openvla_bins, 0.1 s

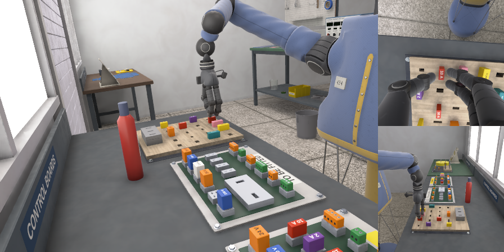R 94 -64 1242, 11 95 30, 31 25 -92, 22, tips 0 -23 177, 15 22 178, -15 22 178. Base. Camera 1330, -11 -95 -30

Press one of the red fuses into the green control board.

129 132 129 128 128 128 37 128 128 128 128 128 128 128 128 128 128 128 128
